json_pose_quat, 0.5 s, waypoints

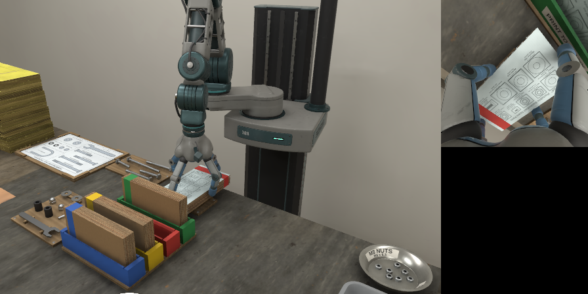R 407 -81 56, 0 0 -100, -20 -98 0, 105, tips 0 -60 157, 109 0 149, 0 64 157, -110 0 149. Base. Camera 1273 377 620, -83 -36 -41, -40 91 1
{"arm": {"position": [0.407, -0.081, 0.056], "rotation": [0.002, 0.995, -0.098, -0.002], "gripper": 0.105, "thumb": [0.000, -0.060, 0.157], "index": [0.109, 0.000, 0.149], "middle": [0.000, 0.064, 0.157], "ring": [-0.110, 0.000, 0.149]}, "base": [0.000, 0.000, 0.000]}

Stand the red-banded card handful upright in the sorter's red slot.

{"arm": {"position": [0.407, -0.082, 0.066], "rotation": [0.002, 0.995, -0.096, -0.001], "gripper": 0.119, "thumb": [0.000, -0.071, 0.157], "index": [0.110, 0.000, 0.148], "middle": [0.000, 0.073, 0.157], "ring": [-0.112, 0.000, 0.148]}}
